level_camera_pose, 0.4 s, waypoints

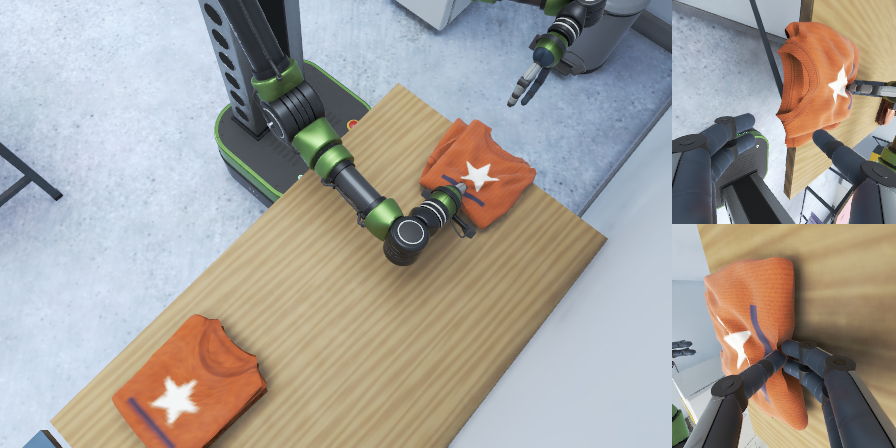R 266 1077 458, 42 79 45, -54 61 -58, 0, tips 0 -6 147, 12 6 147, -12 6 148. L 417 1030 688, -40 77 -51, -53 -64 -56, 60, tips 0 39 145, 12 -38 146, -12 -38 147. Base. Camera 1102, 0 94 35, 100 -1 0
R566769365542579545446561442000t500500500i500500500m500500500 L604758422460577449447436444060t500500500i500500500m500500500 B500500500

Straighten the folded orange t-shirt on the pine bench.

R565769363542579545446561442000t500513494i500492496m500489495 L604758422461577449447436444060m500499500
